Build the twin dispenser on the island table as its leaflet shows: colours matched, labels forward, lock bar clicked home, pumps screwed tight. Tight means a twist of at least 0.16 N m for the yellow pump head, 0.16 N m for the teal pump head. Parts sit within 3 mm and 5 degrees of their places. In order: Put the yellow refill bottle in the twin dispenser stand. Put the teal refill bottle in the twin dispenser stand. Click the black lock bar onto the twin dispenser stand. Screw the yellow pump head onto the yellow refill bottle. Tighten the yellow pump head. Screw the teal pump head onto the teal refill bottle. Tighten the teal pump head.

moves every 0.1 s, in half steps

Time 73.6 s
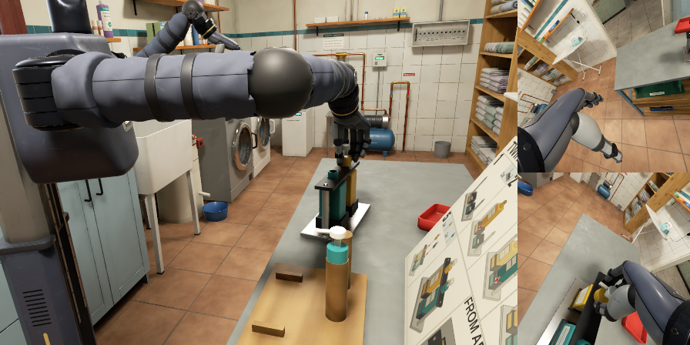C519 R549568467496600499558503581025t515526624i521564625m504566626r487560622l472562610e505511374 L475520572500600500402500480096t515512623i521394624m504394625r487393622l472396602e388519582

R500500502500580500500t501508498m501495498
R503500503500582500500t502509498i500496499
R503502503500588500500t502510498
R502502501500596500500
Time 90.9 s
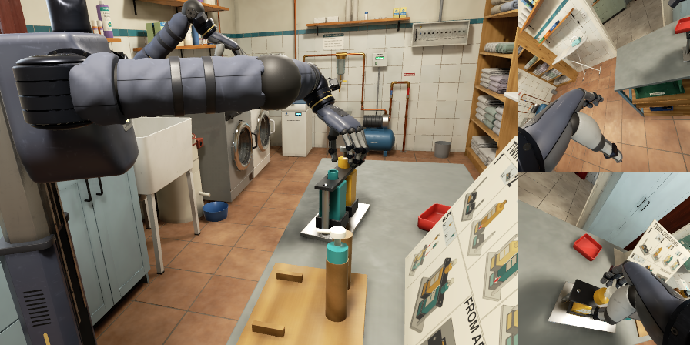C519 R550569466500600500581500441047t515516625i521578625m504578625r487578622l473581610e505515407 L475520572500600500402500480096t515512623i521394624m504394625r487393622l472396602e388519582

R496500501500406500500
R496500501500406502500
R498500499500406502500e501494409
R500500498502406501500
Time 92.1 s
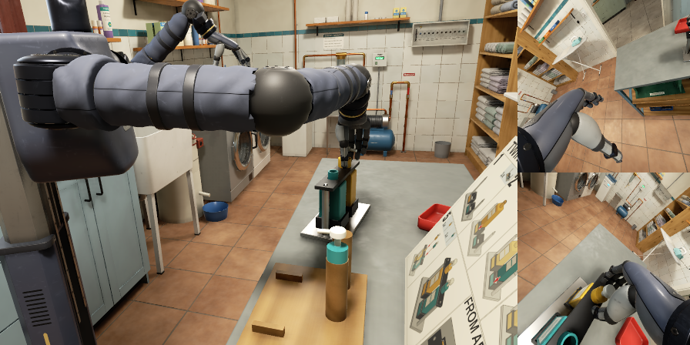C519 R550569466500600500521500598047t515516625i521578625m504578625r487579622l473581610e505518374 L475520572500600500402500480096t515512623i521394624m504394625r487393622l472396602e388519582

R500500502502438500500
R499500502500470500500
hold
R500500498
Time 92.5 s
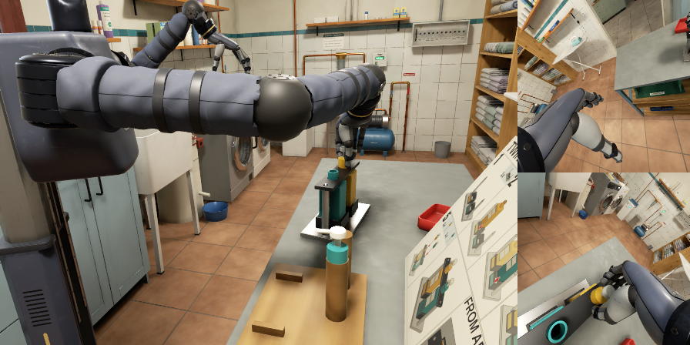C519 R550569466500600500500500600047t515516625i521578625m504578625r487579622l473581610e505521379 L475520573500600500402500480096t515512623i521394624m504394625r487393622l472396602e388519582

hold
hold
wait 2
R500500498
hold
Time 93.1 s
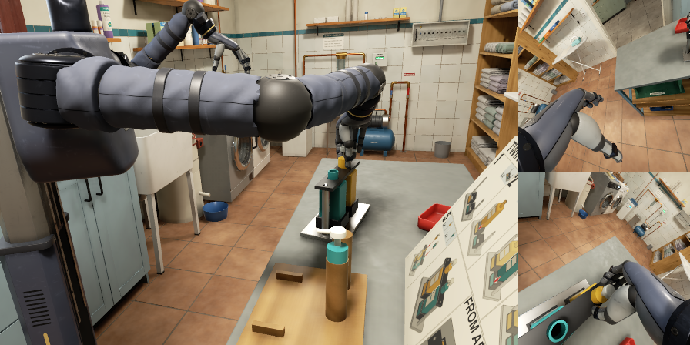C519 R550569466500600500501500600047t515516625i521578625m504578625r487579622l473581610e505521379 L475520573500600500402500480096t515512623i521394624m504394625r487393622l472396602e388519582

hold
hold
R500500500500498500500t500505500i500496500m500496500r500496500l500498500
R500500500500494500500t500513500i500488500m500488500r500488500l500490500
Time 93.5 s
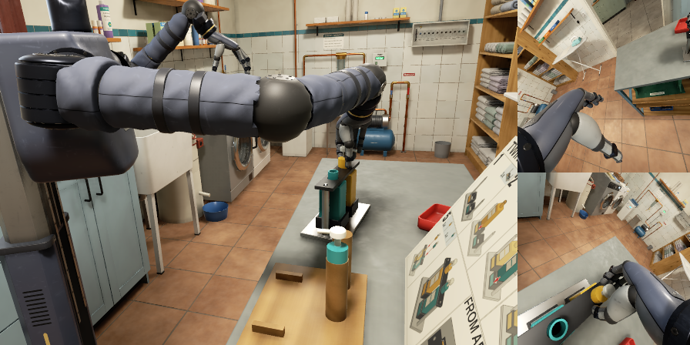C519 R550569466500600500499500600043t515518625i521576625m504576625r487577622l473580610e505522379 L475520573500600500402500480096t515512623i521394624m504394625r487393622l472396602e388519582

R500500500500494500500m500488500r500488500
R500500500500494500500t500502500i500499500m499500500r500494500
R500500500500498500500t501505498i500498499m500500499r500495500l500494500
R500500500500504500500t501510497i500495498m500499499
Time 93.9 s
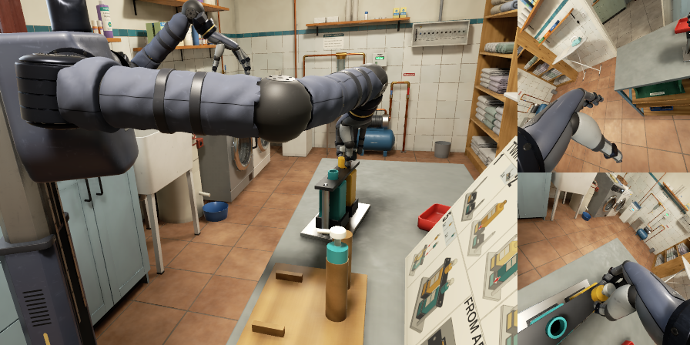C519 R550569466500600500497500600029t515526624i521569625m504570625r487566622l473569610e505522380 L475520573500600500402500480096t515512623i521394624m504394625r487393622l472396602e388519582

R500500500500506500500t501514497i500492499m500495499r500496500l500495500
R500498500500512500500i500493499
R500498500500536500500
R500500500500562500500i500492498
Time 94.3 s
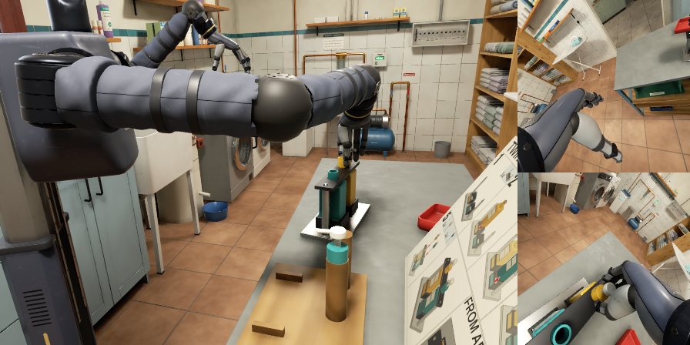C519 R550569466500600499518501598025t514528624i521569625m504566624r487563622l473565610e505521377 L475520572500600500402500480096t515512623i521394624m504394625r487393622l472396602e388519582

R500500500500574500500
R498500500500576500500t503511497
R499500502500576500500
R500500502500578500500
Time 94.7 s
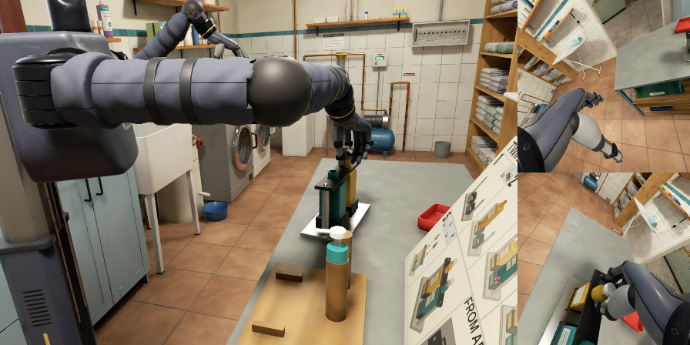C519 R550569466500600499568501573024t514528624i522568625m504566624r487563622l473565610e505515373 L475520572500600500402500480096t515512623i521394624m504394625r487393622l472396602e388519582

R500500502500584500500
R500500502500590500500
R500500502500596500500
R500500502500602500500
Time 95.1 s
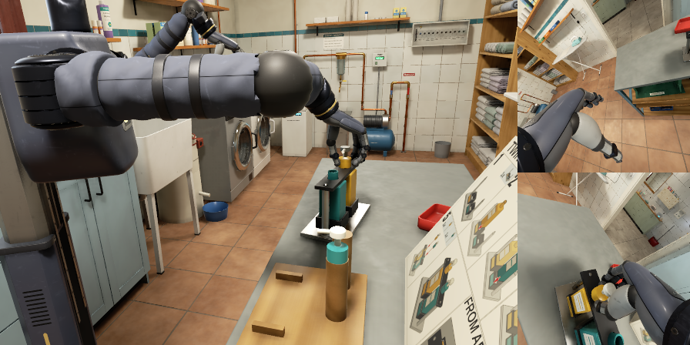C519 R550569465500600501599500513025t514527624i522568625m504566624r487563622l473565610e506513381 L475520572500600500402500480096t515512623i521394624m504394625r487393622l472396602e388519582

R500500502500606500500e504500594 Le498500500
R501500504498606500500t505511498i499494499
R501500504498606500500
R500500502498596500500e486508596
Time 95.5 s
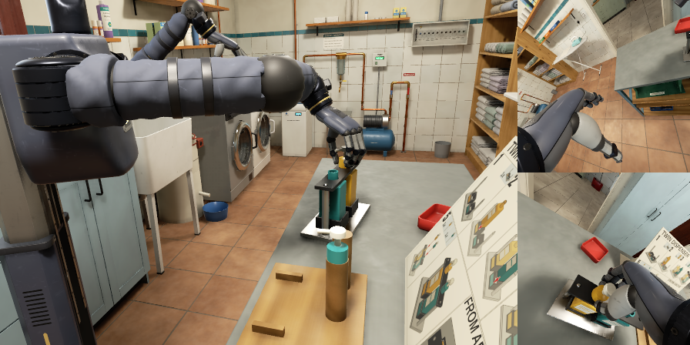C519 R550569466501600501579500439025t513527624i521568625m504566624r487563622l473565610e506515401 L475520572500600500402500480096t515512623i521394624m504394625r487393622l472396602e388519582

R498500500498558500500
hold
R500500500
hold
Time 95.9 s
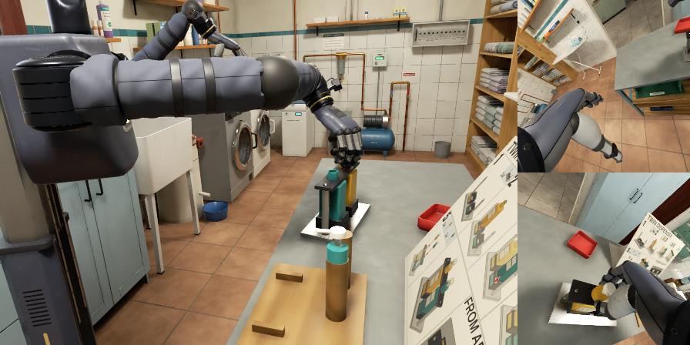C519 R549569466501600500568499427025t514528624i521569626m504567625r487563622l473565610e505515409 L475520572500600500402500480096t515512623i521394624m504394625r487393622l472396602e388519582

Rt504508498i500495499
R502500501499498502500t501502500i500498500m500499500
R502500500499496502500t500499500i500501500m500501500r500501500l500501500
R502500500500494502500t500498500i500502500m500503500r500503500l500503500
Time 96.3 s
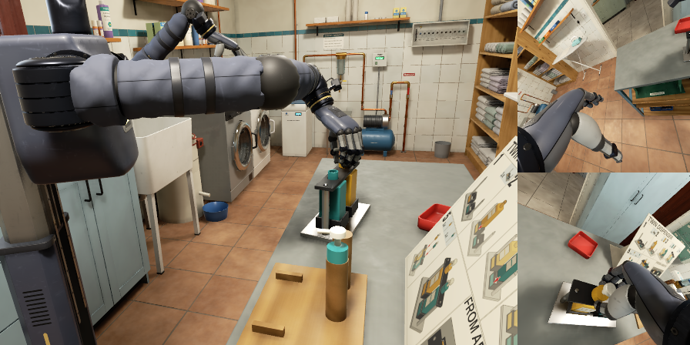C519 R550569466501600500570499428027t514526624i521570626m504567625r487564622l473566610e505515408 L475520573500600500402500480096t515512623i521394624m504394625r487393622l472396602e388519582

R500502500500494502500t500497500i500504500m500504500r500504500l500504500
R500502500500494502500t500495500i500505500m500505500r500506500l500506500
R500500498500494502500t501490500i500508500m500508501r500511500l500513500
R498500499500494500500t501492500i500505500r500511500
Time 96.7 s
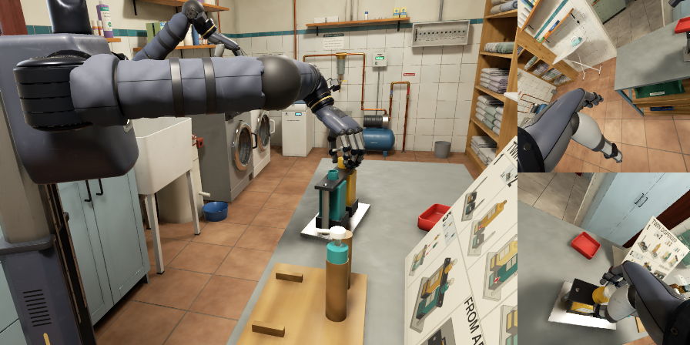C519 R550569466500600500573500432041t514519624i521577626m504574625r487573622l472576610e505515407 L475520573500600500402500480096t515512623i521394624m504394625r487393622l472396602e388519582

R498500500500494500500
R500500500500494500500t501498500m500502500l500502499
R500500500500486500500
R500500498500452500500
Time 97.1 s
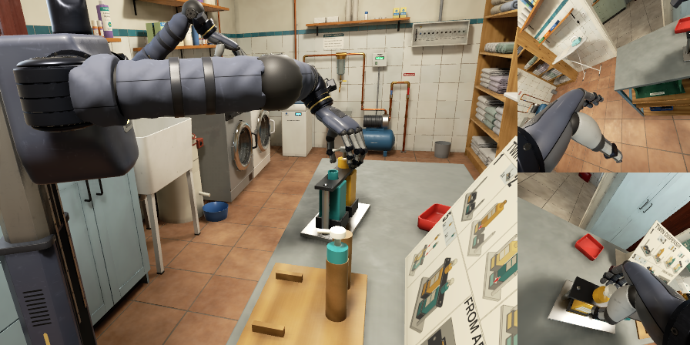C519 R550569466500600500580500440047t515516624i521578626m504578626r487578622l472580609e505515405 L475520573500600500402500480096t515512623i521394624m504394625r487393622l472396602e388519582

R501500498500418500500
R501498496500404500500e507490410
R499498496500402500500
R500500500500402502500e498498416
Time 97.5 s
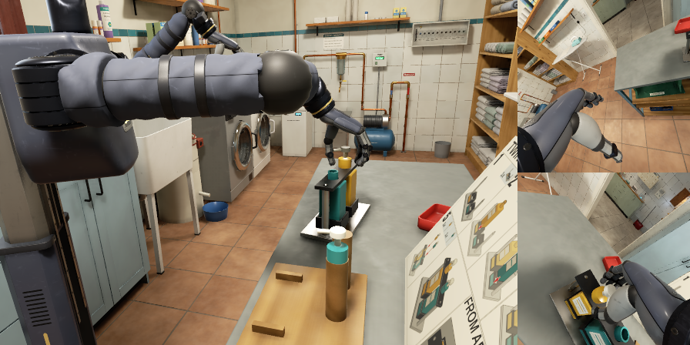C519 R550569466500600499600500508047t515516624i521578626m504578626r487578622l472580609e507513387 L475520572500600500402500480096t515512623i521394624m504394625r487393622l472396602e388519582

R500502502500402502500
R500500500502404500500
R500500500502408500500e493498452
R502498500502416500500
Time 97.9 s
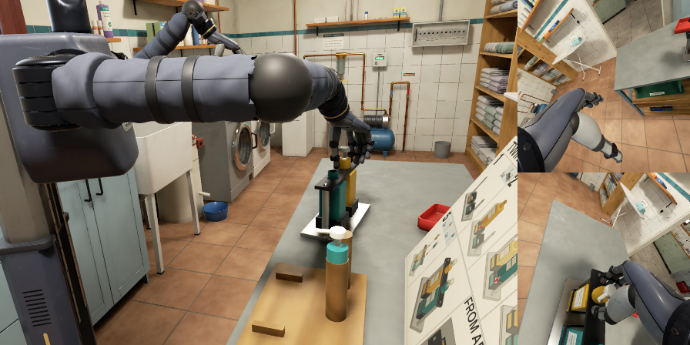C519 R550569466500600499570500571047t515516624i521578626m504578626r487578622l472580609e505514374 L475520572500600500402500480096t515512623i521394624m504394625r487393622l472396602e388519582

R502498500502422501500
R502500500500424502500
R502500501502424500500
R500500502502424500500e505542536
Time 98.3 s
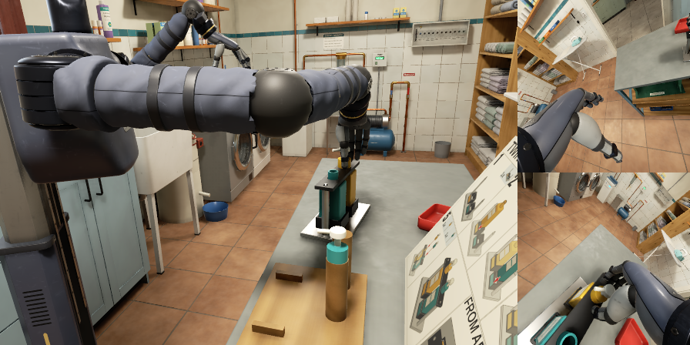C519 R550569466500600500520500598047t515516624i521578626m504578626r487578622l472580609e505519374 L475520573500600500402500480096t515512623i521394624m504394625r487393622l472396602e388519582

R500500500500418500500e503546557
R500500500500410500500
R499502502500436500500
R499500502500474500500
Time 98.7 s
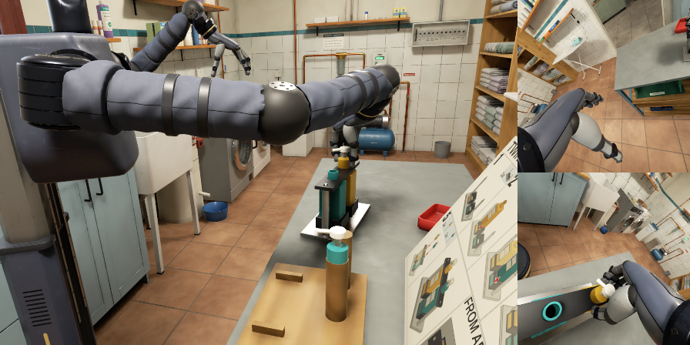C519 R550569467499600500468499595047t515516624i521578626m504578626r487578622l472580609e506525388 L475520573500600500402500480096t515512623i521394624m504394625r487393622l472396602e388519582

hold
hold
hold
hold
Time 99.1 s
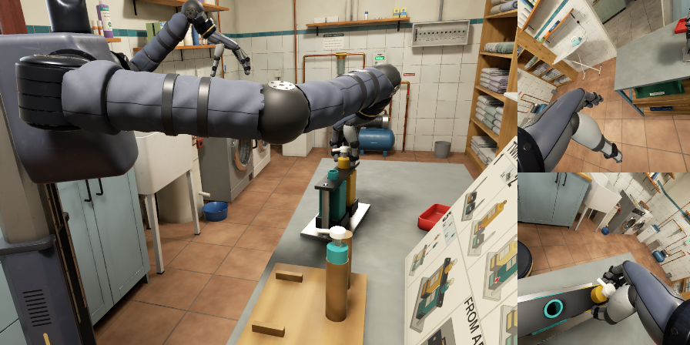C519 R550569466500600500468500595047t515516624i521578626m504578626r487578622l472580609e506525389 L475520572500600500402500480096t515512623i521394624m504394625r487393622l472396602e388519582

Rt500508500i500492500m500493500r500493500l500492500
Rt500513500i500487500m500488500r500488500l500487500
Rt500513500i500486500m500487500r500487500l500487500
Rt500511500i500493500m500489500
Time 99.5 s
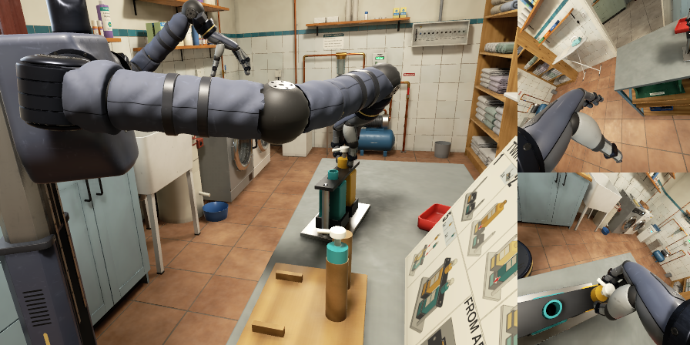C519 R550569466500600500468500595026t515525625i521567627m504566626r487566622l472568609e506525389 L475520572500600500402500480096t515512623i521394624m504394625r487393622l472396602e388519582

Rt500498500i500498499r500494500l500495500
Rt501508498i500491498m501499499r500494500l500494500
Rt502519494i499486496m501498498
Rt503525492i499486496m501498498
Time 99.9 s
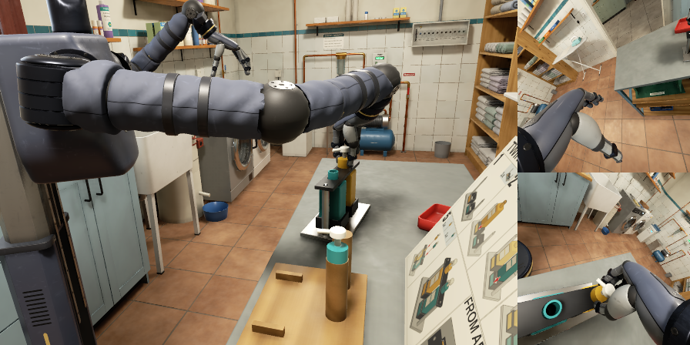C519 R550569466500600500468500595024t515526624i521566626m504564625r487560622l472561609e506525389 L475520573500600500402500480096t515512623i521394624m504394625r487393622l472396602e388519582

R500500500500502500500t502520494i499487496
R500500500500510500500t502521494i499485496m500495498r500498500l500498500
R500500500500524500500
R500500498500548498500t503520494
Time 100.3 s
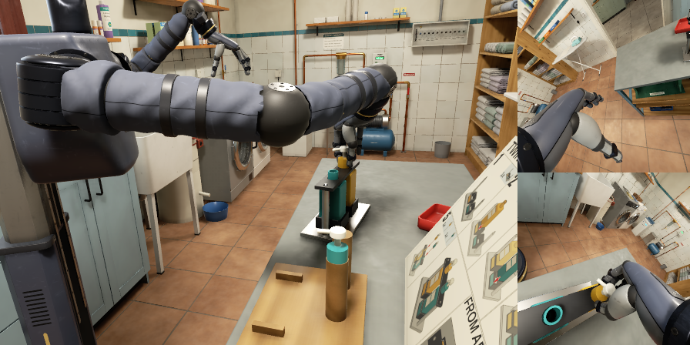C519 R550569466500600500481500598023t513527624i521567626m504564625r487558622l472559609e506525386 L475520573500600500402500480096t515512623i521394624m504394625r487393622l472396602e388519582

R500500498500564498500e495492437
R500500498502570500500
R500500500502572500500t506522493i499484495m500494498
R500500500500574500500t508521494
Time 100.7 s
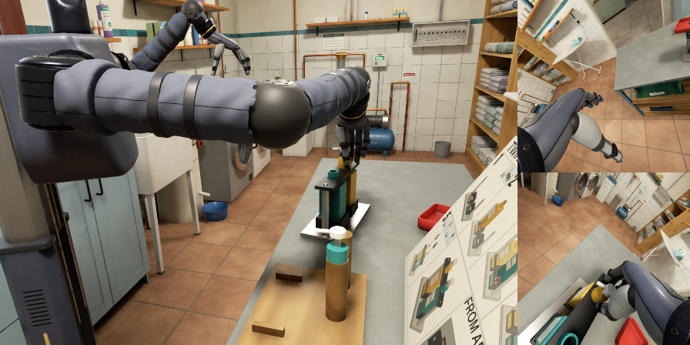C519 R550569466501600500534500594022t510527624i521566626m504564625r487557622l472559609e505523374 L475520572500600500402500480096t515512623i521394624m504394625r487393622l472396602e388519582

R500500500500574500500t510523493i499484495
R500500500500564500500t511526491i499483494m500493497e501474498
R502500500502548500500t513527490i499483494
R502498500500526500500t515526491
